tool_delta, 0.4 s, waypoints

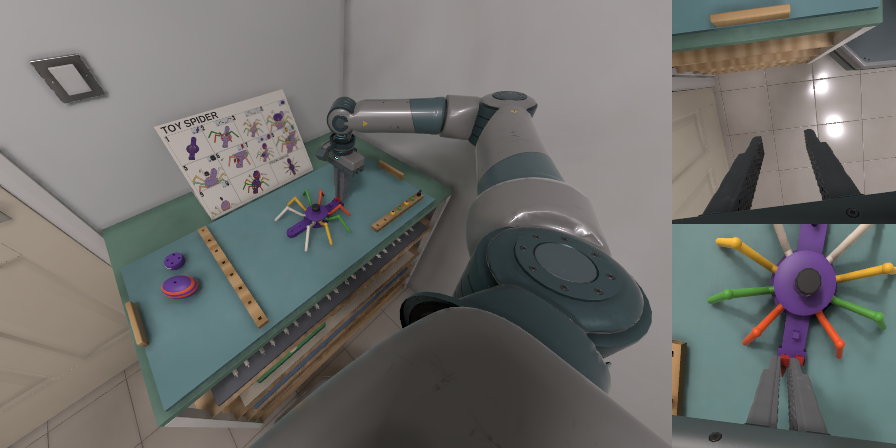R 18 526 582, 0 100 0, -68 0 73, 10. L -569 460 47, 1 100 0, 67 0 -74, 50. Base. Head -39 49. Camera 1388, 0 76 65, 100 0 0

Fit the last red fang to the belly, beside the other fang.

R498499506500500500490 L500500500 B500500500 E501500
